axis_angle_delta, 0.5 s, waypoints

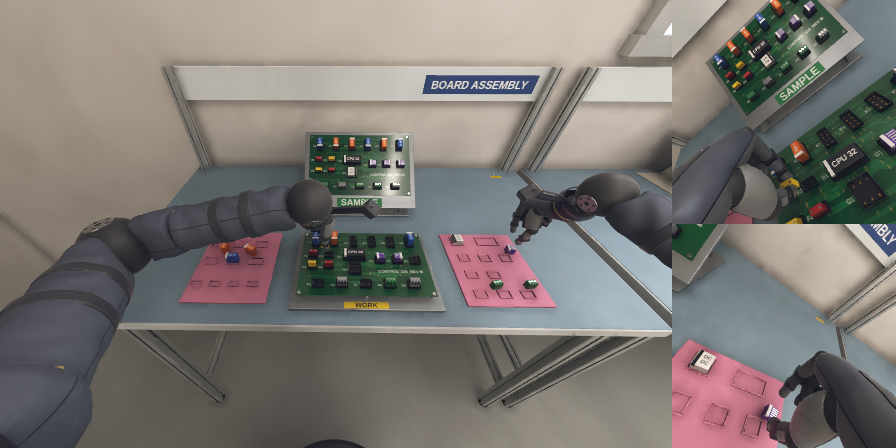R 630 -381 80, -1 1 -100, 100 -8 -1, 15, tips 15 26 124, 15 68 126, 7 44 74, -10 40 66, -22 39 59. L 539 90 84, 0 0 -100, -99 -11 0, 0, tips 15 -37 124, 16 -54 126, 6 -45 63, -10 -43 56, -22 -42 51. Base. Camera 133 10 517, 73 10 -67, 13 -99 0

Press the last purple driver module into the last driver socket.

right position: 1.1 -1.8 -2.3; rotation: -0.68 -0.48 -0.55 0.7; gripper: 1.5; thumb: 0.0 0.0 0.0; index: 0.0 0.0 0.0; middle: 0.0 0.0 0.0; ring: 0.0 0.0 0.0; little: 0.0 0.0 0.0
left position: 0.5 -0.8 -1.5; rotation: -0.70 -0.72 0.06 0.3; gripper: 0.0; thumb: 0.2 -1.1 -0.3; index: 0.2 1.4 -0.5; middle: 0.0 0.0 0.0; ring: 0.0 0.1 0.1; little: 0.0 0.0 0.0
base: 0.0 0.0 0.0
